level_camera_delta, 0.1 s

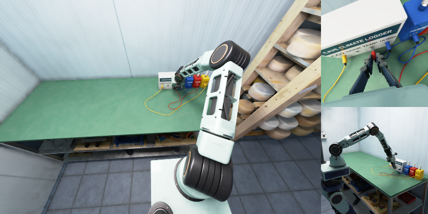R 129 657 740, -3 87 49, 100 2 2, 14. Base. Head -4 52. Camera 718, 0 79 62, 100 0 0

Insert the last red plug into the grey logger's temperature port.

R500498511502500500486 B500500500
